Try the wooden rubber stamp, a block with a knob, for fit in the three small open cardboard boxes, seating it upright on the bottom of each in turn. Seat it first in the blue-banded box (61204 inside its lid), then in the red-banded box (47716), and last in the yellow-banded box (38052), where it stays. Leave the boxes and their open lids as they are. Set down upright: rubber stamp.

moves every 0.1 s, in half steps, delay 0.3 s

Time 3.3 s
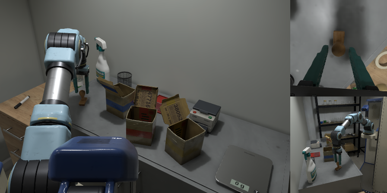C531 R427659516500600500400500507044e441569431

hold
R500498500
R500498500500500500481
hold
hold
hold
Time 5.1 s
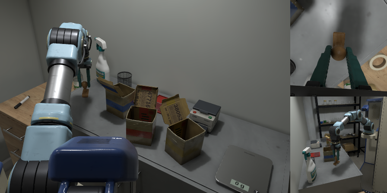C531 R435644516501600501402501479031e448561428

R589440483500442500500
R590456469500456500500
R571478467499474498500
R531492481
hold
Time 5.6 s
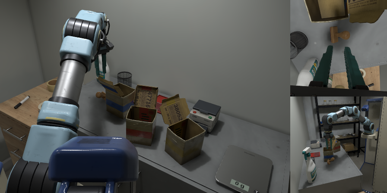C531 R457627514500600502430502429025e462553422

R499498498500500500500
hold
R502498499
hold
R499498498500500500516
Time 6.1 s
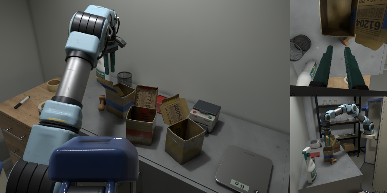C531 R464625511501600501435502424025e464550420

R493504501499500498500
R485510504498498494500
R473524508495494484500
R462536510492488471500
R458544505490482462500
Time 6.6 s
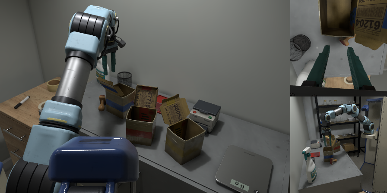C531 R462626511503600501436502423041e463552421

R466540499490474459500
R475536494493468459500
R480536491493466459500
R480536488496464460500
R480536488500464459500
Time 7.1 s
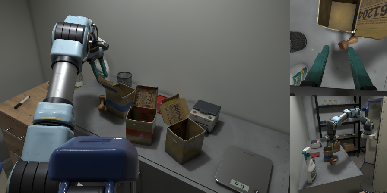C531 R454637512535594497454514412041e445560427

R478538485504464461500
R475544484505466465500
R477536488504476476500
R484526490502486486500
R494514492
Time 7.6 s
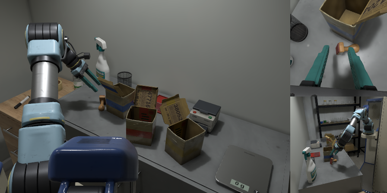C531 R447648509565575513492524403041e428559423

hold
hold
R507506502503498500494
R515516506503496500500
R529530510503494500500
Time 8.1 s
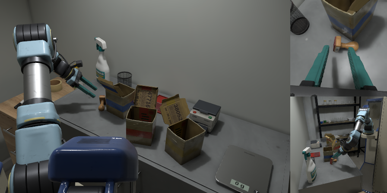C531 R445652508568571518499525403041e423560423

R538538513503494500500
R534532511
R522520505500498500500
R510510502
hold
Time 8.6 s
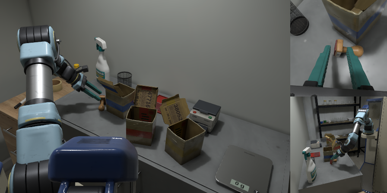C531 R452659511568570522503527404035e426562425

hold
hold
hold
R502498499500500500478
hold
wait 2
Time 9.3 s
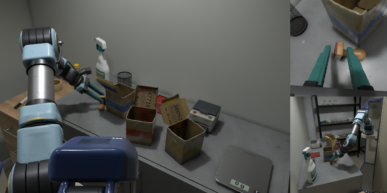C531 R453661511568570522504527404035e426563425

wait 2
R499496498500500500495
R492492496
R479488493
R459486487
R441488483
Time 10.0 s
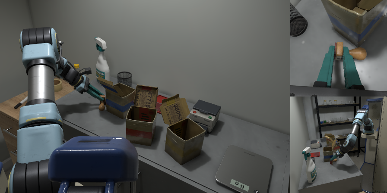C531 R453660511568570522504527404017e426563425

R435494483e482500494
R443500484e494506502
R457506488e498508504
R471508493e498510504
R483508495e504508505
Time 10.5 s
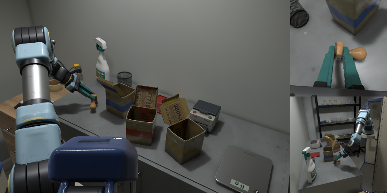C531 R440658508568570522504527404017e421562423

R492506496e507506505
hold
R499500498500500500522
R502498499
hold
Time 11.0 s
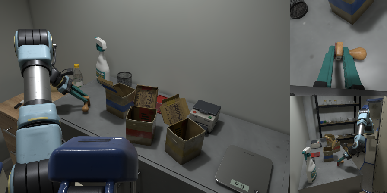C531 R434661506568570522504527404017e422564425

hold
hold
hold
R499496498
R492488496
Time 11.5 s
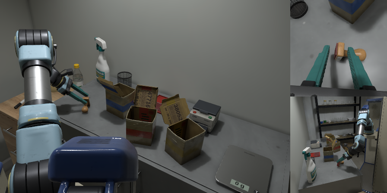C531 R434661506568570522504527404039e422564425

R484480493500502503500
R479470486498512507500
R481466482497526512510
R491474479496540521500
R501484479497550528500
R507490479498556530500
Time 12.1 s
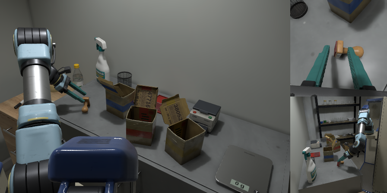C531 R431656504566573518497526403039e422563424

R506492482501558530500
R507494484505558529500
R507494484508556529500
R507496484512556528500
R509498485514556527500
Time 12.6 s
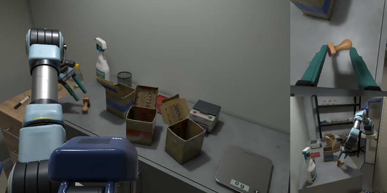C531 R431653499547588490447518417049e432564427

R507502487516556526500
R508504488519556523500
R507508489523556522500
R507514492523554520500
R506518495518544513500
